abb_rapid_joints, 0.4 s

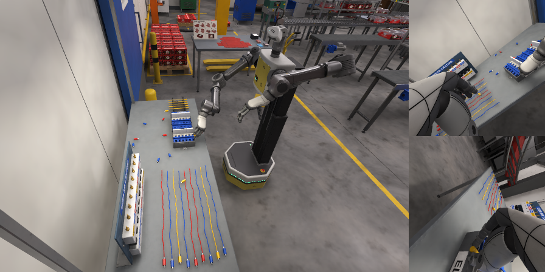R joints 65 -1 -75 65 38 -41 -9, 662 278 60, 50 -1 -87, 2 100 0, 1, tips 17 38 134, 18 64 135, 7 47 76, -11 38 69. L joints 48 140 -54 132 113 -36 16, 404 540 403, 0 0 -100, -100 0 0, 104, tips 9 10 133, 25 -112 135, 6 -113 135, -11 -113 131. Torso joints 818. Base. Camera 834 1368 1066, -16 -72 -68, -99 16 5
T_ROB_R: MoveAbsJ [64.9,-1.3,-74.6,64.9,37.6,-41.0,-9.1], vmax, fine, tool0;
T_ROB_R: g_MoveTo 1.3;
T_ROB_R: Set_thumb [16.5,37.9,133.6];
T_ROB_R: Set_index [18.2,64.0,135.4];
T_ROB_R: Set_middle [7.1,46.7,76.1];
T_ROB_R: Set_ring [-11.1,37.7,69.2];
T_ROB_L: MoveAbsJ [48.5,140.1,-53.7,132.3,113.4,-35.7,15.6], vmax, fine, tool0;
T_ROB_L: g_MoveTo 103.7;
T_ROB_L: Set_thumb [8.8,10.0,133.1];
T_ROB_L: Set_index [24.9,-112.4,134.8];
T_ROB_L: Set_middle [6.5,-112.6,135.3];
T_ROB_L: Set_ring [-11.3,-113.2,131.3];
Set_torso [817.7];
Set_base [0.0,0.0,0.0];

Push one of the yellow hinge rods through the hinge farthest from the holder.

T_ROB_R: MoveAbsJ [64.8,1.7,-73.7,70.6,36.9,-43.7,-7.9], vmax, fine, tool0;
T_ROB_R: g_MoveTo 7.9;
T_ROB_R: Set_thumb [15.5,33.3,133.6];
T_ROB_R: Set_index [17.2,67.1,135.3];
T_ROB_R: Set_middle [7.0,46.7,75.9];
T_ROB_R: Set_ring [-11.1,37.7,69.0];
T_ROB_L: MoveAbsJ [48.5,140.2,-53.7,132.4,113.4,-35.7,15.7], vmax, fine, tool0;
